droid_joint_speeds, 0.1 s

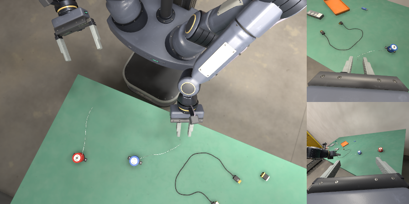R joints -12 -16 -13 140 76 33 78, 369 -105 1073, 63 71 -32, 65 -70 -28, 110. L joints 15 7 12 135 79 -34 108, 422 323 920, 57 33 -75, 50 -87 0, 30. Torso joints 455. Camera 508 243 1682, -17 -10 -98, -49 87 0

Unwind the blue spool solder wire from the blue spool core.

done
